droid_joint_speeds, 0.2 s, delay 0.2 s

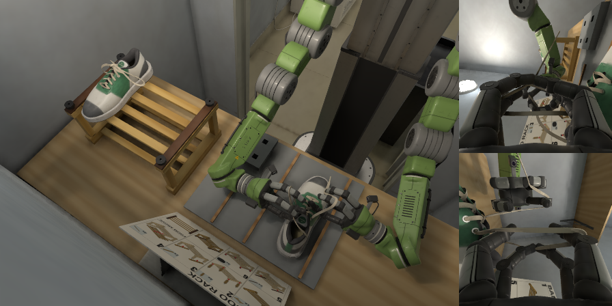R joints 5 13 45 9 142 -121 -70, 551 9 182, 2 98 21, 0 -21 98, 52, tips 19 -38 147, 18 30 147, -18 6 142, -18 -5 142. L joints 13 -1 34 47 149 -134 -47, 481 45 181, -2 -98 20, 0 -20 -98, 0, tips 17 3 130, 18 -6 131, -18 -30 146, -18 38 147. Torso joints 739. Base. Camera 880 50 1024, -39 -30 -87, -55 84 -4

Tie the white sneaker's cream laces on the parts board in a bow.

[0.00, -0.04, -0.02, 0.01, -0.01, -0.02, -0.08, 0.58, 0.000, 0.000, 0.000, 0.000, 0.000, 0.000, 0.000, 0.000, 0.000, 0.000, 0.000, 0.000, -0.01, 0.14, -0.08, -0.18, 0.01, -0.05, -0.05, 1.00, 0.000, 0.000, 0.000, 0.000, 0.000, 0.000, 0.000, 0.000, 0.000, 0.000, 0.000, 0.000, 0.023, 0.000, 0.000, 0.00]
